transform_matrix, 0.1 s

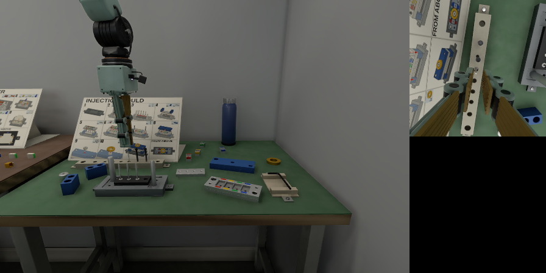R 771 -228 885, -2 0 -100, -100 2 2, 17. Base. Camera 97 -494 1089, 96 -1 -28, -1 -100 -1
matrix: -0.017 -1.000 -0.024 0.771 -1.000 0.017 -0.004 -0.228 0.004 0.024 -1.000 0.885; gripper: 0.017
base: 0.000 0.000 0.000

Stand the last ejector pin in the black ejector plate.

matrix: -0.017 -1.000 -0.003 0.773 -1.000 0.017 0.001 -0.228 -0.001 0.003 -1.000 0.860
